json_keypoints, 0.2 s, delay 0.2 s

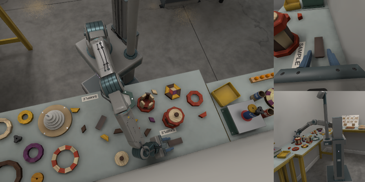R 100 729 23, -75 33 -57, 40 92 1, 46. Base. Camera 364 645 1097, -28 -24 -93, -77 63 6
{"arm": {"points": [189.5, 689.4, 92.3, 86.6, 698.7, 23.0, 112.6, 759.0, 23.6]}, "base": [0.0, 0.0, 0.000]}

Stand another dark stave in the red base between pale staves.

{"arm": {"points": [189.6, 689.7, 93.1, 92.0, 711.4, 23.9, 107.4, 747.0, 24.2]}}
